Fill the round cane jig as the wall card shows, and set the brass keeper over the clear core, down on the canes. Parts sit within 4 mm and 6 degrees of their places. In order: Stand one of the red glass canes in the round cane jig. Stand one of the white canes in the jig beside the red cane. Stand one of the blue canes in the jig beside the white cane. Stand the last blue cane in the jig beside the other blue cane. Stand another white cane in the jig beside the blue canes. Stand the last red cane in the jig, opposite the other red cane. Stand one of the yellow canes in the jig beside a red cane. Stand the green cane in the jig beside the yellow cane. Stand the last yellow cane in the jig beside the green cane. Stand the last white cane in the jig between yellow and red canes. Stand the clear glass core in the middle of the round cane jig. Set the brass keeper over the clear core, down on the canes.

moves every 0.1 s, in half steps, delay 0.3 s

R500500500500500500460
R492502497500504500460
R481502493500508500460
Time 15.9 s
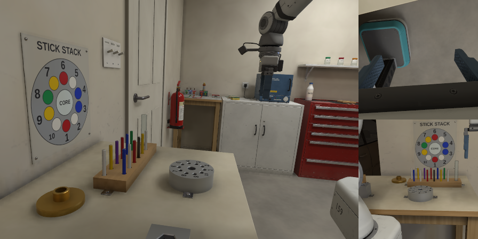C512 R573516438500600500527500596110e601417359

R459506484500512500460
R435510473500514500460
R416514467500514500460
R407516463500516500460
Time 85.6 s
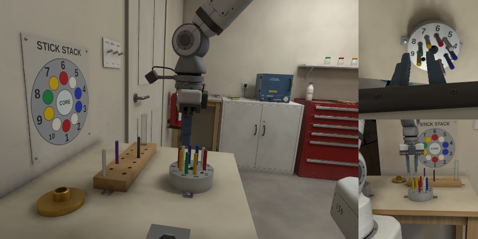C512 R503541378500600500492500600024e571423351

R390500494500474500500
R389500495499474502500
R398506496499476502500
R408516496499476502500
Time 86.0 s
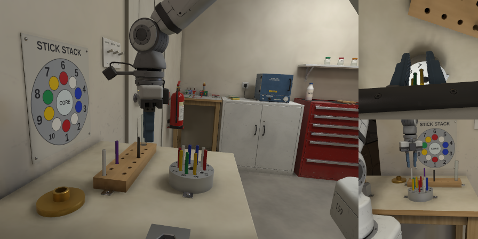C512 R480541377501600500473501596024e556431352

R433532498501476503500
R462546500501478503500
R485550499499482502500
R498544499500486500500
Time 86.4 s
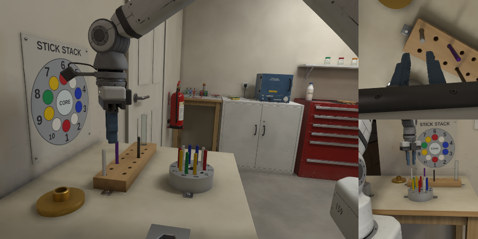C512 R459543377500600499456501590024e542443354

R502532501500490500500
hold
R500502500
hold
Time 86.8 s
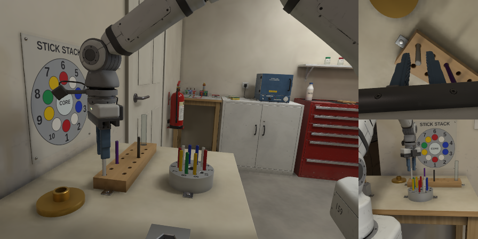C512 R456553377500600500445500584024e535450354

hold
R500498500500500500476
hold
hold
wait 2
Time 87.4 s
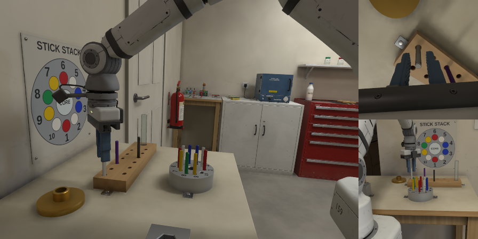C512 R456554377500600500444500583024e535451355

hold
R502492501
R502474501
R500448500
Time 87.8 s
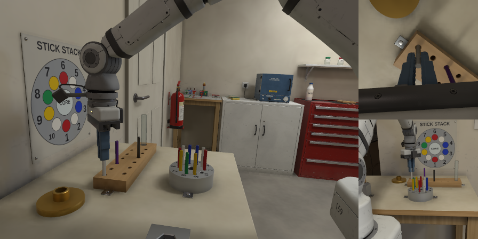C512 R456554377500600500444500583008e535450355

R501420498
R504408499
R513410500500498500500
R528426504
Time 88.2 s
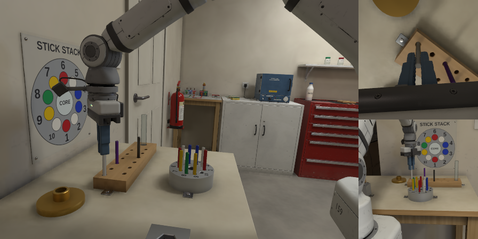C512 R456548377500600500444500583008e537448354

R547444504500496500500
R568464505
R587480507500496500500
R600492510
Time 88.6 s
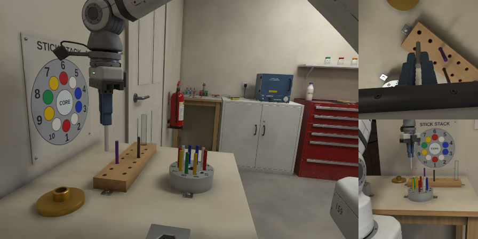C512 R459530377500600500443500582008e544441353

R609496508501496498500
R614498508
R613498510501496498500
R611500509
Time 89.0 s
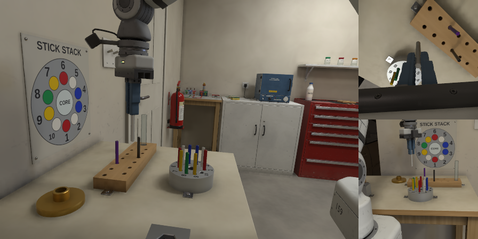C512 R476525378499600500441500581008e558430351

R611502509498496499500
R599512509
R576526507501496498500
R546546503
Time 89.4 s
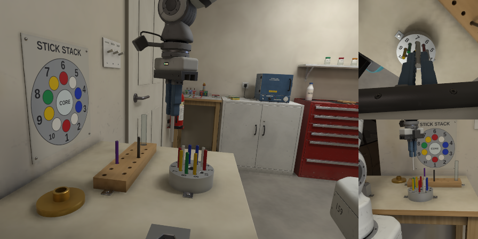C512 R500525380499600500439500579008e575421348

R521564501501496498500
R506568502
R500556500
R498534499
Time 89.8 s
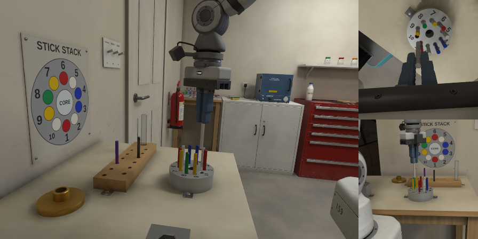C512 R516530381500600500437500578008e584417347

R501514498
hold
hold
hold
